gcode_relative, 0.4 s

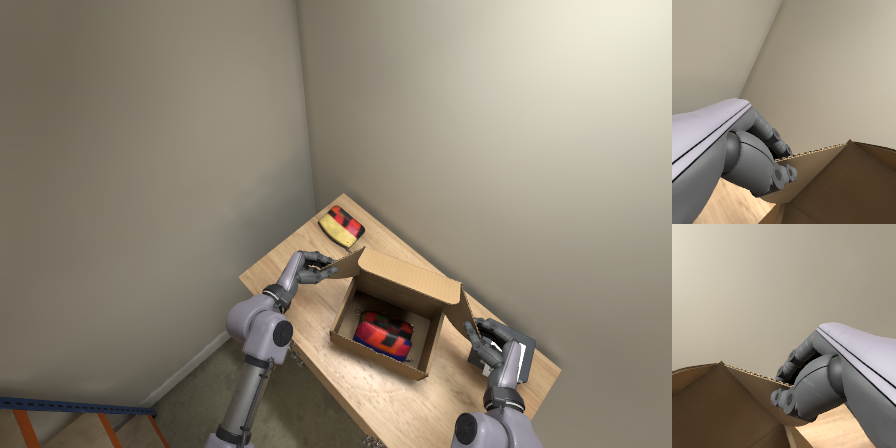R 489 -183 1071, 61 68 -40, 75 -66 1, 0, tips 15 39 124, 21 52 124, 5 51 126, -11 51 120, -28 48 109. L 510 142 1071, 52 -75 -41, -82 -57 -1, 0, tips 15 -39 124, 21 -52 126, 5 -52 124, -11 -51 122, -29 -52 109. Base. Camera 224 24 1765, 49 18 -85, 35 -94 0

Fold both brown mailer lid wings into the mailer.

T1 G91 G1 X-6.7 Y7.4 Z0.1 A0.1 B0.0 C1.2 S0.0
T1 M100 (thumb) -0.9 0.3 -0.4
T2 G91 G1 X-6.6 Y-7.1 Z0.5 A0.4 B0.1 C-1.4 S0.0
